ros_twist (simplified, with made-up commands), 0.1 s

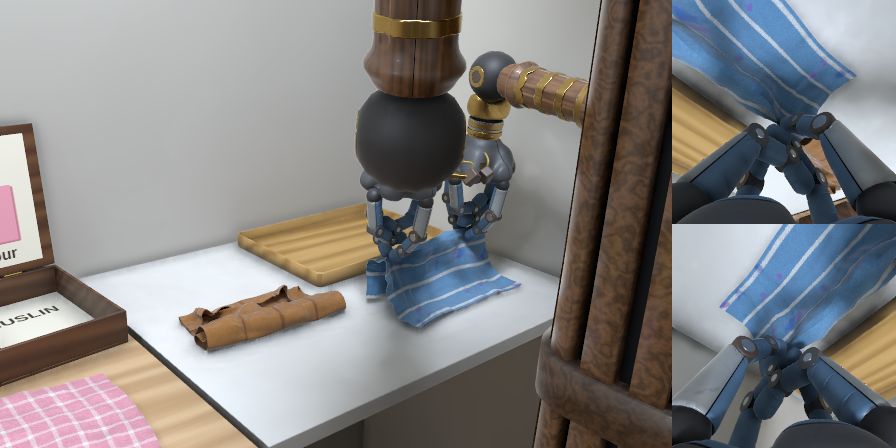R 428 -293 89, 9 0 -100, 100 -1 9, 0, tips 0 -8 177, -25 0 112, 0 12 178, 16 0 148. L 430 -106 90, 9 0 -100, -100 1 -9, 0, tips 0 7 176, -25 0 113, 0 -10 178, 16 0 149. Camera -353 691 516, 72 -62 -32, -64 -77 3

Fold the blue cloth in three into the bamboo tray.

right_twist: {linear: {x: 0.097, y: 0.001, z: 0.187}, angular: {x: -0.01, y: -0.29, z: 0.01}}
right_gripper: {position: 0.000}
right_thumb: {thumb_x: 0.000, thumb_y: 0.000, thumb_z: 0.000}
right_index: {index_x: 0.000, index_y: 0.000, index_z: 0.000}
right_middle: {middle_x: 0.000, middle_y: 0.000, middle_z: 0.000}
right_ring: {ring_x: 0.000, ring_y: 0.000, ring_z: 0.000}
left_twist: {linear: {x: 0.096, y: 0.002, z: 0.190}, angular: {x: 0.02, y: -0.27, z: 0.00}}
left_gripper: {position: 0.000}
left_thumb: {thumb_x: 0.000, thumb_y: 0.000, thumb_z: 0.000}
left_index: {index_x: 0.000, index_y: 0.000, index_z: 0.000}
left_middle: {middle_x: 0.000, middle_y: 0.000, middle_z: 0.000}
left_ring: {ring_x: 0.000, ring_y: 0.000, ring_z: 0.000}
